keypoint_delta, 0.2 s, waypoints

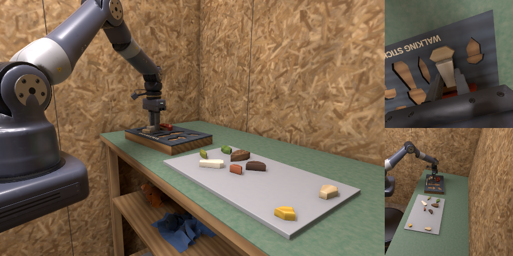R -166 222 1041, 0 100 0, -69 0 72, 26. Camera 286, 0 22 98, 100 0 0

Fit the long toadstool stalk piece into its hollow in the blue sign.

R500506500494500505505500494
